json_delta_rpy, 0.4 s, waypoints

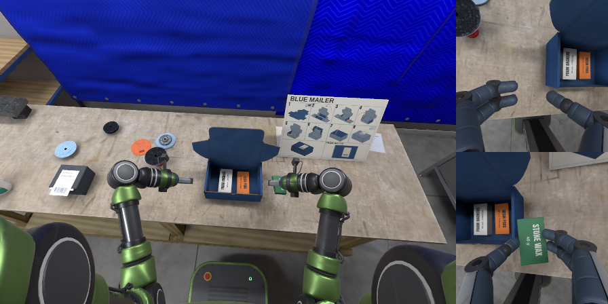R 441 -179 1049, 36 17 -92, 6 -98 -16, 37, tips 0 -28 145, 12 24 146, -12 29 147. L 432 205 1054, 36 -21 -91, -8 -98 19, 40, tips 0 29 130, 12 -28 131, -12 -28 131. Base. Head 3 57. Camera 101 3 1792, 54 3 -84, 5 -100 0

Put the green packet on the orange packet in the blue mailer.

{"right": {"position": {"x": 39.5, "y": 105.1, "z": -17.2}, "rotation": {"roll": -9.0, "pitch": 0.8, "yaw": -4.1}, "grip": 0.17, "thumb": {"thumb_x": 0.0, "thumb_y": 8.5, "thumb_z": -1.5}, "index": {"index_x": 0.0, "index_y": -6.5, "index_z": -2.0}, "middle": {"middle_x": 0.0, "middle_y": -10.5, "middle_z": -2.0}}, "left": {"position": {"x": 0.1, "y": 0.2, "z": -0.1}, "rotation": {"roll": -0.1, "pitch": 0.0, "yaw": 0.0}, "thumb": {"thumb_x": 0.0, "thumb_y": -0.3, "thumb_z": 0.4}, "index": {"index_x": 0.0, "index_y": -0.5, "index_z": 0.4}, "middle": {"middle_x": 0.0, "middle_y": -0.4, "middle_z": 0.4}}, "base": {"forward": 0.0, "left": -0.1, "turn_left": 0.0}}
